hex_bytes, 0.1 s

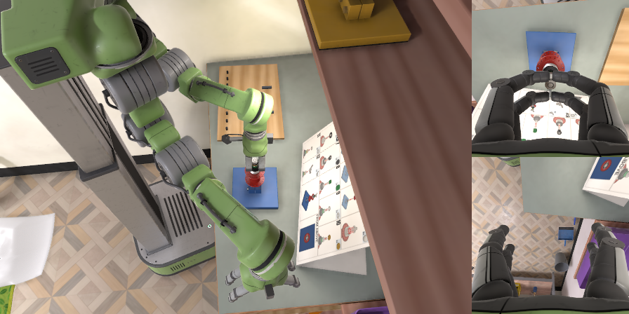R 20 799 165, 0 100 0, 98 0 20, 126, tips 18 -74 147, 18 74 147, -18 74 147, -18 -74 147. L 14 877 533, 0 100 0, 2 0 100, 0, tips 19 8 130, 18 -7 129, -18 -7 129, -18 8 130. Base. Camera 1062, -4 85 53, 100 5 0

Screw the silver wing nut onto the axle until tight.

8008008008008008000008008008008008008008008008008008008007FE7FD7F38018008C1FEA80080F8028007ED8068007ED806800815806800800800
